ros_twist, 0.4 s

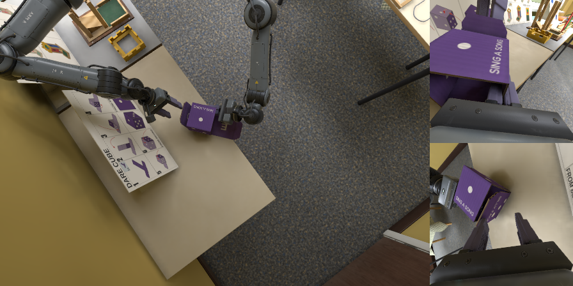R 455 -209 849, 39 42 -82, 4 -90 -44, 55. L 502 -85 787, -64 -68 -35, -73 68 0, 6. Base. Camera 745 -188 1824, -9 6 -99, 49 87 1

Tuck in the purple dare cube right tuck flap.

right_twist: {linear: {x: 0.057, y: 0.062, z: 0.025}, angular: {x: -0.01, y: 0.01, z: 0.00}}
right_gripper: {position: 0.055}
left_twist: {linear: {x: 0.000, y: 0.000, z: 0.000}, angular: {x: 0.00, y: 0.00, z: 0.00}}
left_gripper: {position: 0.000}
cmd_vel: {linear: {x: 0.000, y: 0.000}, angular: {z: 0.000}}
